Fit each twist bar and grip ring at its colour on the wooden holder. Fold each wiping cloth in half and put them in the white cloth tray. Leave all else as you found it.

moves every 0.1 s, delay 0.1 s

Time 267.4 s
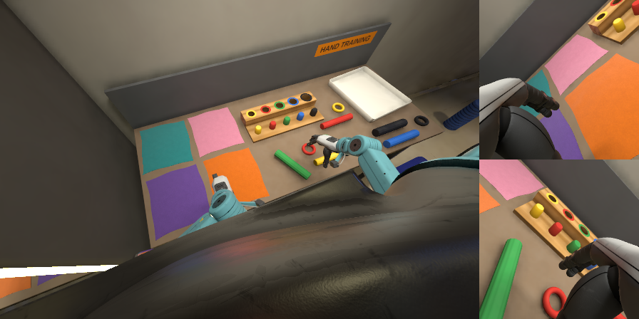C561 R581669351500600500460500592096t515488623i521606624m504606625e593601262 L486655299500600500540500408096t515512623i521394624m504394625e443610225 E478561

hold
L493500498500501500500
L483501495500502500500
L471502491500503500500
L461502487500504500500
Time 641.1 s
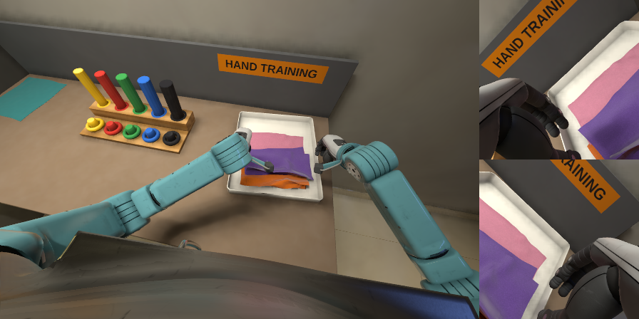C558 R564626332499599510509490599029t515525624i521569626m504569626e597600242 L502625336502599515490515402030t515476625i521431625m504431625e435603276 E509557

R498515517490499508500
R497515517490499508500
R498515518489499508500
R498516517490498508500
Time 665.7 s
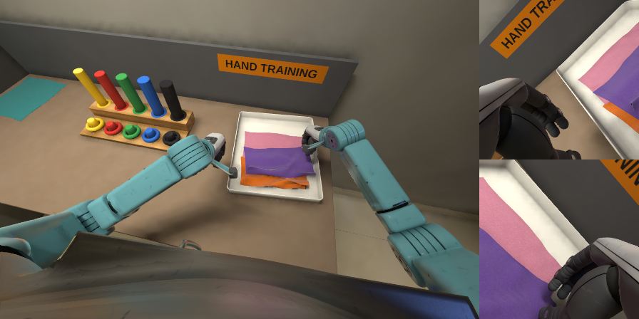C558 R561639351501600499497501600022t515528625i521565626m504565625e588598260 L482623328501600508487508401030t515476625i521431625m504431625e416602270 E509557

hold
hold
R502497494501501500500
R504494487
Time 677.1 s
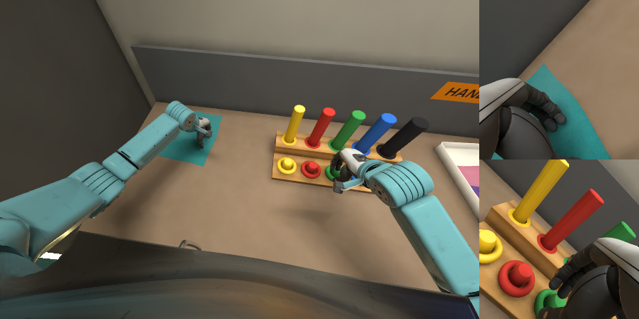C558 R571623317501600509513491599024t515527625i521567625m504566626e603599228 L463649367497599487481487403046t515484625i521423625m504422625e421593287 E509557

L515502495
L512502496
L509503497
L507503498
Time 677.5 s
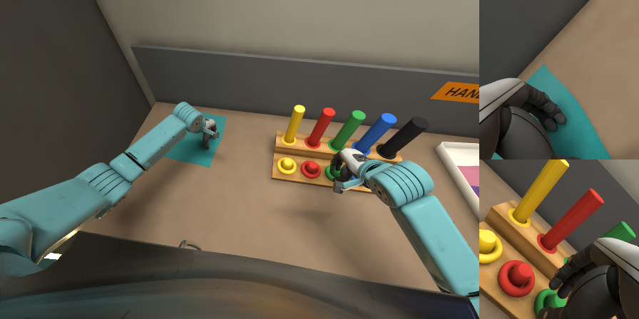C558 R571623317501600509513491599024t515527625i521567625m504566626e603599228 L468649366497599487481487403046t515484625i521423625m504422625e424594288 E509557

hold
Li501498500
hold
L502502498
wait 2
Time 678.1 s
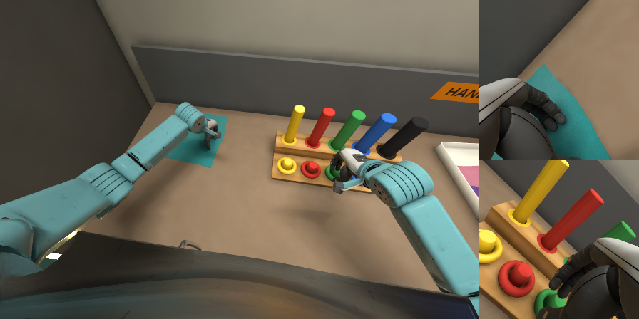C558 R571623317501600509513491599024t515527625i521567625m504566626e603599228 L469649366497599487481487403046t515484625i521422625m504422625e425594288 E509557

hold
L503502498
L507502498
L512503496i501499501
L516502495
L518502495
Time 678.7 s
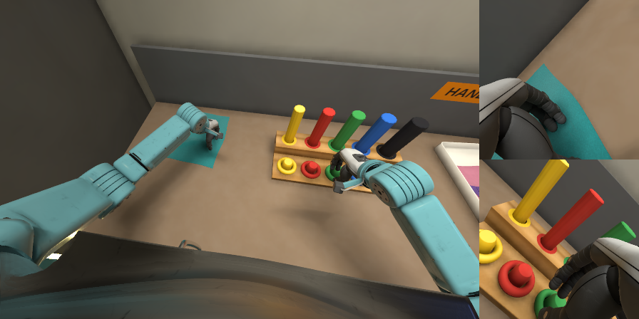C558 R571623317501600509513491599024t515527625i521567625m504566626e603599228 L471649365497599487481487403047t515484625i521422625m504422625e426594288 E509557

L519503495
L518503494i501499500
L518502494
L519502494
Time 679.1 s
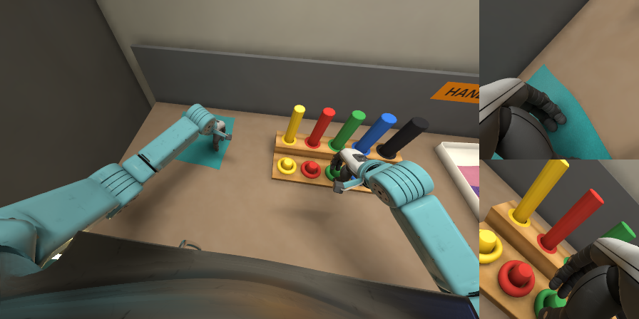C558 R571623317501600509513491599024t515527625i521567625m504566626e603599228 L477649364497599488481487403046t515484625i521423626m504422625e430595288 E509557

L519502495
L519502495
L518502495
L518502495
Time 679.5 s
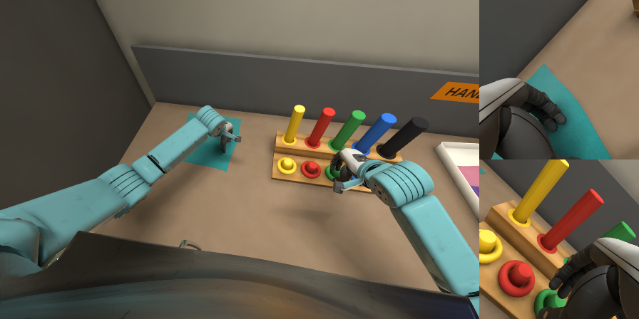C558 R571623317501600509513491599024t515527625i521567625m504566626e603599228 L484649362497599487481487403046t515484625i521423626m504422625e435595288 E509557

L518502495i501499500
L519502494
L518502494
L518502495
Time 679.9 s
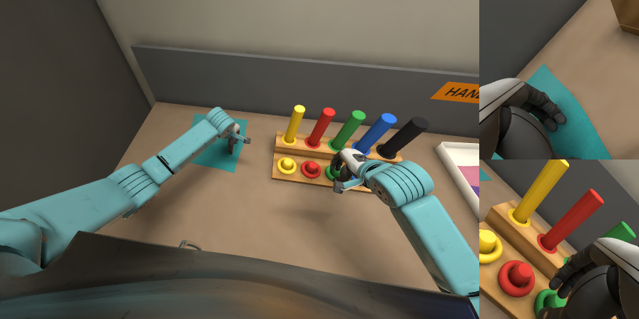C558 R571623317501600509513491599024t515527625i521567625m504566626e603599228 L491649361497599487481487403046t515484625i521423625m504422625e440595288 E509557

L518502495
L519502495
L519502495
L518502495
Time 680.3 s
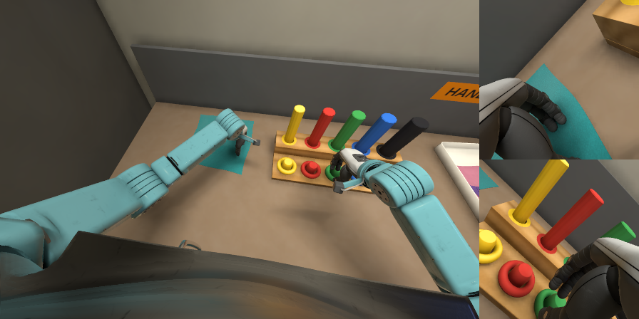C558 R571623317501600509513491599024t515527625i521567625m504566626e603599228 L499649359497599487481487403046t515484625i521423625m504422625e445595289 E509557

L515502495
L513502495
L510502497
L507502498
